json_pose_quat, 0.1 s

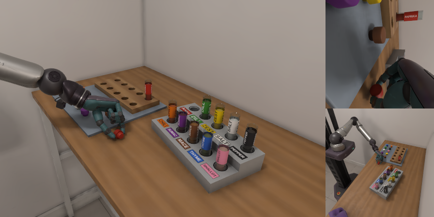R 466 109 18, 8 -69 -72, 99 11 0, 12, tips 15 26 124, 16 62 126, 7 44 66, -10 41 58, -21 40 53. Base. Camera 184 -438 435, 57 67 -48, 77 -64 2
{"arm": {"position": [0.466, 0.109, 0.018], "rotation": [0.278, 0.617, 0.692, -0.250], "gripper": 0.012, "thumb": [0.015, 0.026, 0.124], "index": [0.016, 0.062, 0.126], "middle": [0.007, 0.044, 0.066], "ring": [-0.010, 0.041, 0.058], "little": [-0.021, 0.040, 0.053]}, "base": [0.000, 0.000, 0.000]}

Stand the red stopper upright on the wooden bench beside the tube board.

{"arm": {"position": [0.466, 0.109, 0.020], "rotation": [0.253, 0.618, 0.702, -0.248], "gripper": 0.000, "thumb": [0.017, 0.044, 0.119], "index": [0.018, 0.045, 0.120], "middle": [0.007, 0.044, 0.064], "little": [-0.021, 0.041, 0.052]}}
